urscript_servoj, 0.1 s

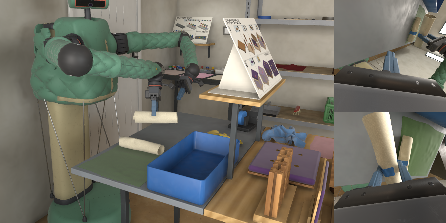R joints 95 42 -105 132 74 -98 67, 582 -159 937, 18 -34 -92, 36 -85 38, 41. L joints 99 71 -117 131 -58 36 32, 543 187 940, -3 -77 -64, -2 -64 77, 0. Torso joints 660. Base. Camera 1310 -1423 1385, -44 85 -28, 88 47 2
servoj([1.6530, 0.7368, -1.8351, 2.2951, 1.2874, -1.7185, 1.1644]) # right
rq_move(159) # right
servoj([1.7239, 1.2419, -2.0507, 2.2892, -1.0172, 0.6260, 0.5556]) # left
rq_move(255) # left
set_torso([0.660])
set_base([0.000, 0.000, 0.0000])

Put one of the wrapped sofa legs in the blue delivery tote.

servoj([1.6922, 0.8378, -1.8629, 2.3390, 1.2106, -1.6866, 0.9627]) # right
rq_move(182) # right
set_base([0.000, 0.000, -0.0003])
